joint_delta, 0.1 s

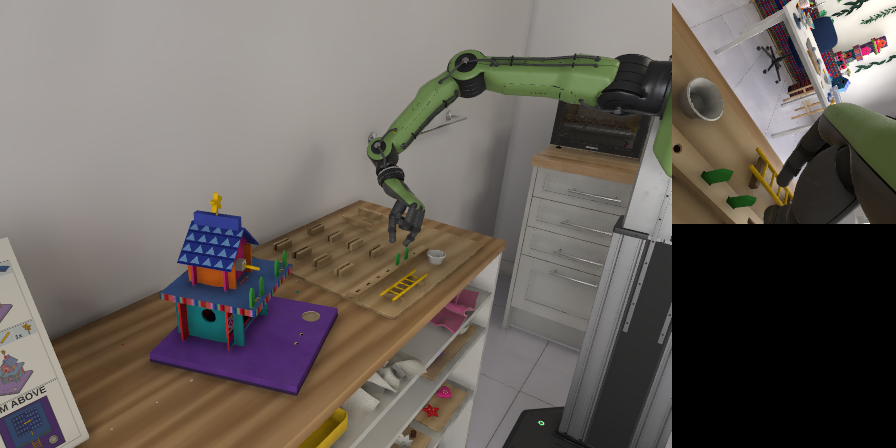R joints -51 95 70 61 14, 372 -514 964, 51 7 -86, 5 99 11, 10, tips 15 29 124, 16 64 126, 6 44 74, -10 40 66. Torso joints 777. Base. Camera 1299 -22 1439, -74 -54 -39, -60 80 3

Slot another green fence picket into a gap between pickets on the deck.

R500500500500500501t500500500i500499500m500500500r500500500 B500500500
